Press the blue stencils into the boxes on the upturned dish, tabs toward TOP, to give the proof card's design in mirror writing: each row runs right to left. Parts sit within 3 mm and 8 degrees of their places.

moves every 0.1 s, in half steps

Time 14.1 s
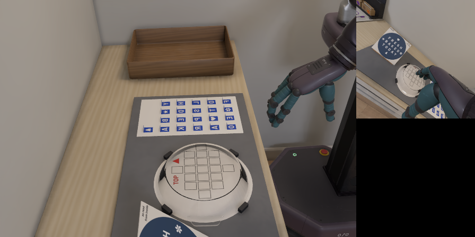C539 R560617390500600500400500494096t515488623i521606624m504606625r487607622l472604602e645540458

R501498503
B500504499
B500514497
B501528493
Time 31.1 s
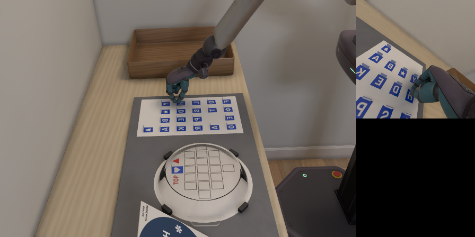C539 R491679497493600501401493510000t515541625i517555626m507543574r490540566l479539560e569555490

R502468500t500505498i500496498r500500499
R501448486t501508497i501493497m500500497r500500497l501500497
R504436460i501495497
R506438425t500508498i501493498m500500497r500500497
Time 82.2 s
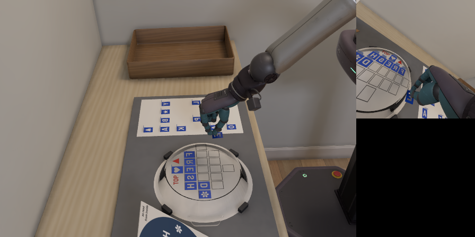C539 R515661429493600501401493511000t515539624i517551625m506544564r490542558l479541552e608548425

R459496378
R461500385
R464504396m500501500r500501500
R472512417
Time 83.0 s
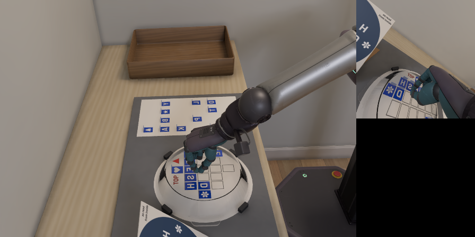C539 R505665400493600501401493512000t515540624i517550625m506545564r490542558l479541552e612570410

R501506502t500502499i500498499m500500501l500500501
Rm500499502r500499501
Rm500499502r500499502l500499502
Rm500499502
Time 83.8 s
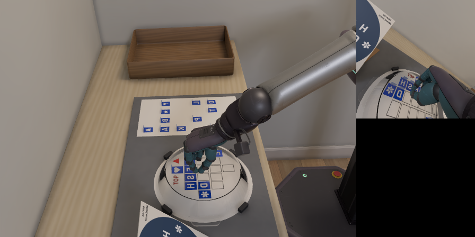C539 R505663400493600501401493512000t515538624i516553625m506543570r490541561l479540556e612569410

R527454550l500500502
R540474578
R549494593500498500500r500500502l500500502
R547516592
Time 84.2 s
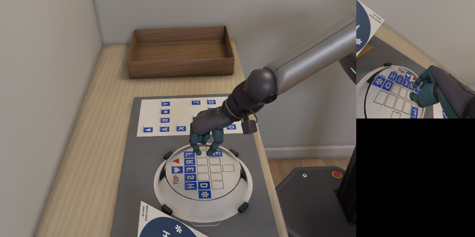C539 R510658411492600501401492512003t515533624i516560626m506544574r490541564l478540558e614558415

R539532576r500499501
R525542548500498498500r500499501
R513542522l501499501
R506534508
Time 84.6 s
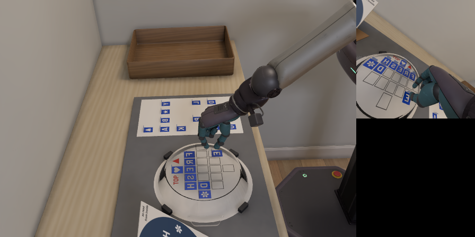C539 R515664421493600501401493510004t515533624i516560626m506544574r490540566l478540559e611554419

R503524503
hold
R501504502
hold
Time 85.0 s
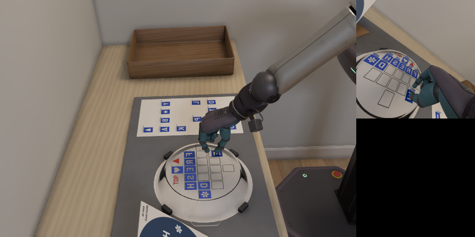C539 R516668421493600501401493510004t515533624i516560626m506544574r490540566l479539559e610556418

hold
Rt500505500i500494500
hold
Rt500505500i501493500
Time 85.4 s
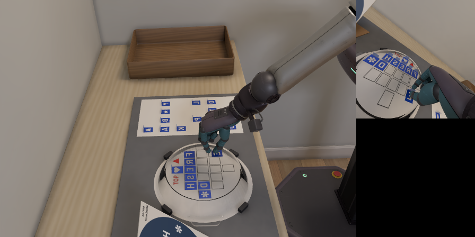C539 R516668421493600501401493510000t515537624i516555626m506544574r490540566l479539559e610556418

Rt500505500i501494499
R502488500t500504500
R502468500t500501499
R492454483t501505498i501494498m500500499r500500499l500500499
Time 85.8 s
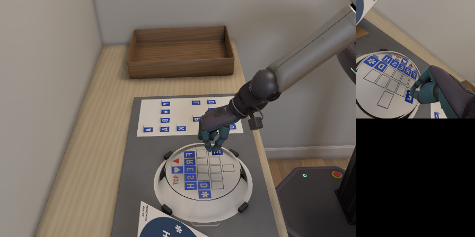C539 R515665421493600501401493510000t515539624i517552626m506544574r490540566l479539559e610555419

R477454453500502500500t501507497i501491497m500500497r500500497l500500497
R461466424500504502500
R456484406500504500500i501493498m500500497r500500497l501500497
R458502413500504500500m500500497r500500497
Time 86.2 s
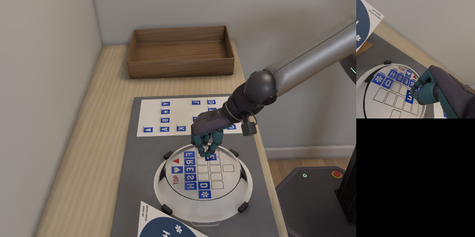C539 R509660408493600501401493512000t515539624i517551626m506544570r490540563l479539556e614560414

R466518432m500500497r500500497l501501498
R478528457
R491528479498502501500m500500497r500501497l500501498
R498522493
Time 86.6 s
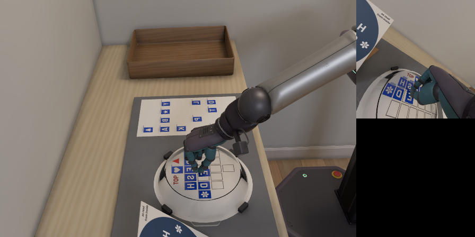C539 R505665400493600501401493514000t515539624i517551625m506544567r491540559l479540553e612570410

R502512500
Rm500501498r499501499l500501499
hold
hold
R501504502
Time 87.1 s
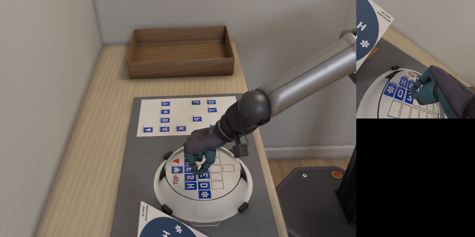C539 R505666400493600501401493514000t515539624i517551625m506545564r490541558l479541552e612571410

R499510504
R499516504
R500516502
R502510500
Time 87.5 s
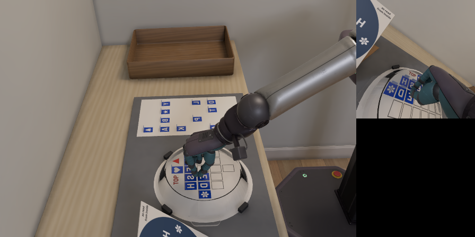C539 R504668400493600501401493514000t515539624i517550625m506545564r490541558l479541552e611573410

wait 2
Rt501503499i501497499
Rt501500500i500501500
Rt500498500i500502500
R504502501t500496500i499505501
R504484501t500491500i498512500m500499502r500500502l500499502
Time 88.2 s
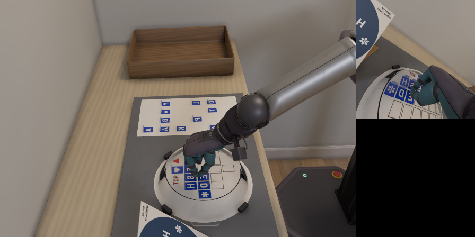C539 R504668400493600501401493514000t514538623i517551625m506545564r490541558l479541552e611573410

R502464507t501490501i498515500m500499505r500500503l500500503
R495450536i499509499m500499507r500500504l500498505
R486454571500498500500t501501501i500502500m500498504r500500504
R479470606t500503500i500498500m500499503l500500502
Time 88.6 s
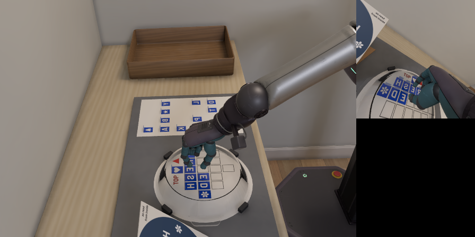C539 R504662405493600501401493513009t515529625i515563626m507543571r490541563l478539557e610566413

R473484625500498500500m500500502r500500502l500500502
R472496635t500502500r500500502
R471502639500498500500m500501502
R473510640r500499501l501500501
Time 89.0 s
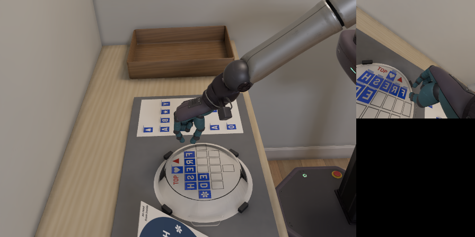C539 R498661427493600501401493512004t515533625i515561625m507543573r490541565l478539559e599556426

R472516637500498500500r500499501
R472528635500498500500
R474538629
R478552610
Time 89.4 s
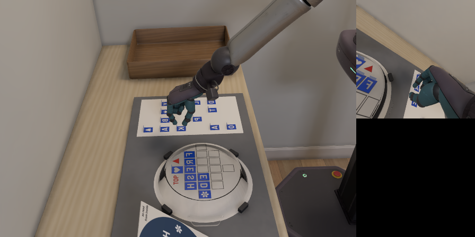C539 R493665451494600501401493511004t515533625i515561625m507543574r490540566l479540560e584551445

R485560583500498502500
R492560549
R498552524
R500540508
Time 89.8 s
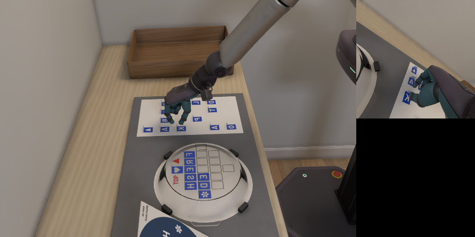C539 R491676462493600501401493510004t515533625i515561625m507543574r490540566l479540560e575555456

R501526502
R501514502
hold
R501500502
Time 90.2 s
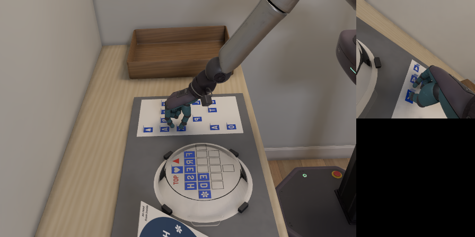C539 R491680462493600501401493510004t515533625i515561625m507543574r490540566l479540560e573558456

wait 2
Rt500506500i501495500
hold
Rt500506500i501495500
Rt499506500i500495500
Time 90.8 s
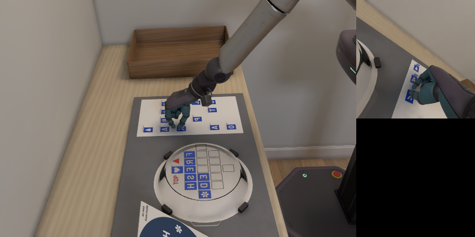C539 R491680462493600501401493510000t515539625i516557626m507543574r490540566l479540560e573558456

Ri500495500
Rt500503499
R502488500t501506498i501495498m500500499r500500499l500500499
R502472500t501509497i501493497m500500497r500500497l500500497
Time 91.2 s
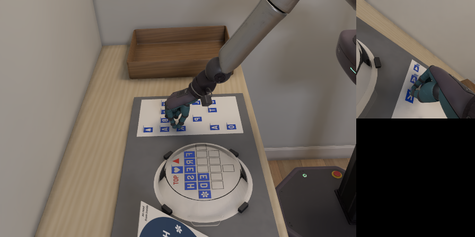C539 R491679462493600501401493510000t515541625i516554626m507543574r490540566l479540559e573558456

R504450493
R507432479t501509497i501492497m500500497r500500497l501500497
R514428454m500500497r500500497
R522432427m500500497r500500497l501501498
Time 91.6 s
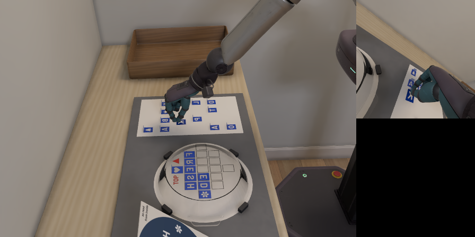C539 R491669459493600501401493510000t515542624i516554626m507543570r490540562l479540556e579552453

R526446405m500500497r500500497l500500498
R529458394500502500500
R530470390m500500497r500501498l500501498
R533478387
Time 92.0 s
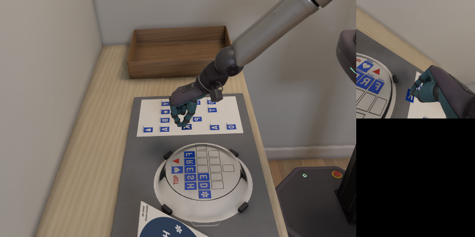C539 R496662441493600501401493511000t515542624i516554626m507544566r490540559l479540553e591551437

R533484387
R533490385m500501499r500501499
R530496390
R528504396
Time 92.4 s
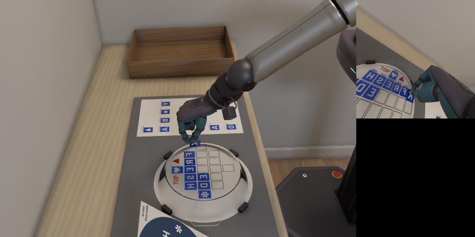C539 R501660420493600501401493511000t515542624i516554626m507544564r490541558l479541553e604557421

R523512415500502500500
R518522436
R512528462
R506528483
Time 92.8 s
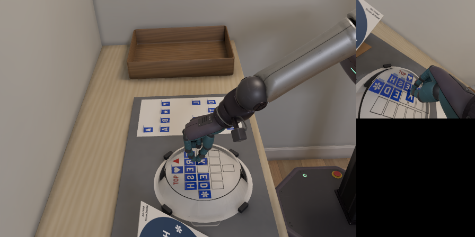C539 R505663408493600501401493512000t515542624i516554626m507545564r490541558l479541553e610565413

R505520497
hold
R501502502
hold
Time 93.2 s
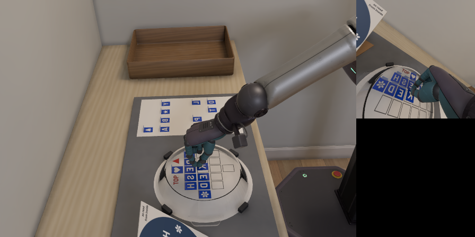C539 R505666407493600501401493512000t515542624i516554626m507545564r490541558l479541553e610567413

hold
R504504501
R506510501500498500500
R506516501
R504514501
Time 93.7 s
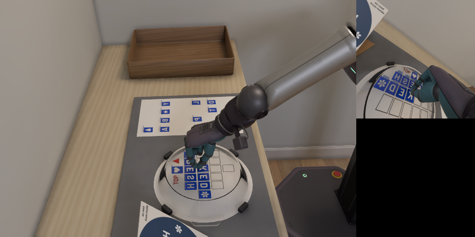C539 R505668407493600501401493511000t515542624i516554626m507545564r490541558l479541553e609568412

R501510502
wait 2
R502506500t501506498i501494498r500501500
Rt500502499i500498499
Rt500499500i500501500r500499500
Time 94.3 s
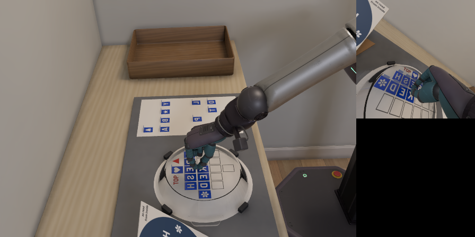C539 R505668407493600501401493511000t514542624i516554626m507545564r490542558l479541553e609568412

R501502502t500497500i499503500r500499500
R503486503t500494500i499505500
R504466507t501490501i499507500m500501503r500500503l500498502
R509452531t501491500i499504500m500501504r500499504l501498503
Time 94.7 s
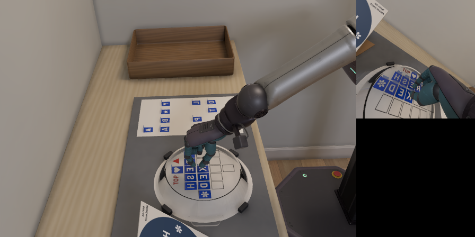C539 R505665407493600501401493511003t514535625i516560625m507545566r491541559l479540554e609567413

R516452560t501496500i500502500m500498507l500499505
R522468594l500500504
R527484614m499499504r500500502
R528496625m499500502l500500502
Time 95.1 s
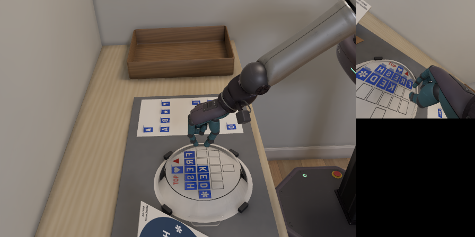C539 R509660423493600501401493511005t515532624i516561625m506543572r491540563l479539558e608555420

R530504627m500500502r500500502
R530512627r499500502
R530518625500498500500r499500502
R531530623r500500502
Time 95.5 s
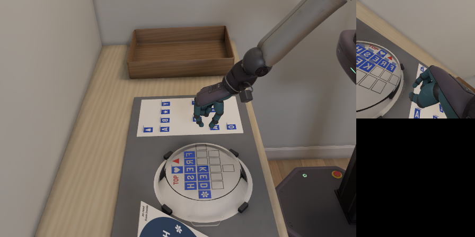C539 R514663445493600501401493511005t515532624i516561626m507543574r490540565l478539559e599544435

R528540616
R523554597
R517560570
R511560540
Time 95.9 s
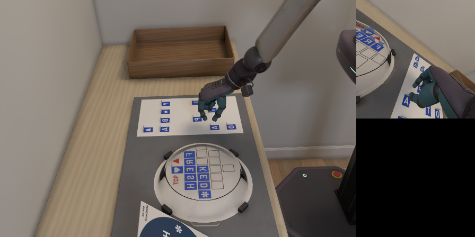C539 R517672461493600501401493510005t515532624i516561626m507543574r490540566l478539559e588543450

R507552520
R504538507
R503526503
hold
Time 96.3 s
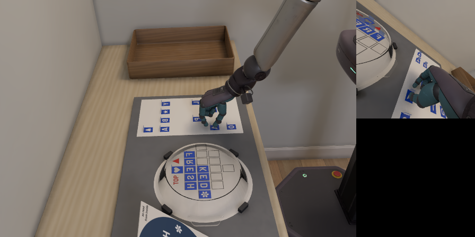C539 R518679462493600501401493510005t515532624i516561626m507543574r490540566l478539559e582548451

hold
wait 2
Rt500505500i500495500
hold
Rt500505500i501494500
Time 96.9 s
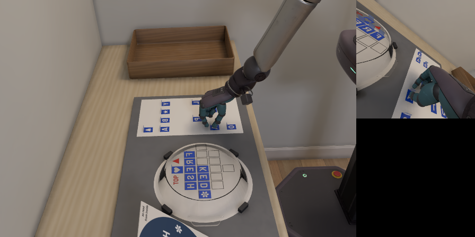C539 R518679462493600501401493510000t515536624i516558626m507543574r490540566l478539559e582549451

Rt500505500i501494500
Rt500504500i501495500
Rt500505500
R501490502t500502499i501495498
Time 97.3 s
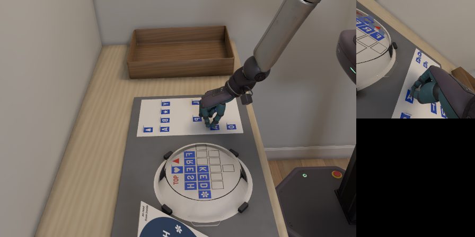C539 R518679462493600501401493510000t515540625i517554626m507543574r490540566l478539559e582549451

R502470500t500506497i501491496m500500498r500500497l501500498
R498448491i501491497m500500497
R494428476t501508498m500500497r500500497l501500497
R488424450t501508498m500500497r500500497
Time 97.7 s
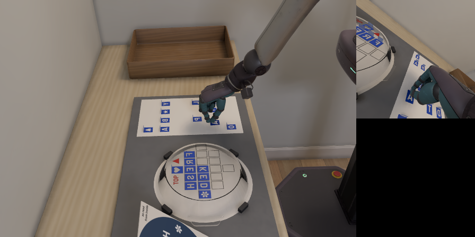C539 R517672460493600501401493510000t515540624i517552626m507543571r490540563l479539557e587544451

R481430421m500500497r500500497l500500498
R476444399m500500497r500500497l500500498
R471458385500502500500
R470470381m500500497r500501498l500501498
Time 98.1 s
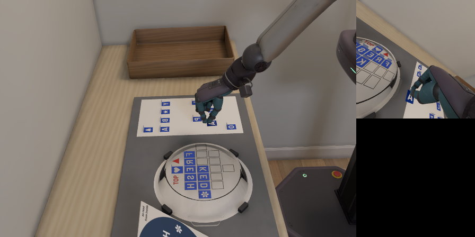C539 R513662445493600501401493511000t515540624i517552626m507543568r491540560l479539554e598543438

R469482377
R470490381
R472500390m500501499r499501499l500501499
R478510408
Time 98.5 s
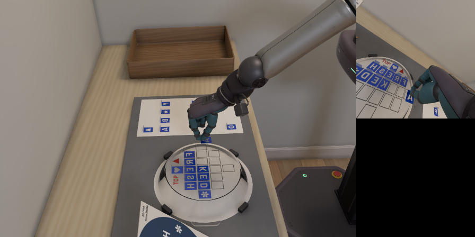C539 R507660423493600501401493511000t515540624i517552626m507543565r490541558l479541553e606553422

R484522432
R490528458
R496528483
R499520496
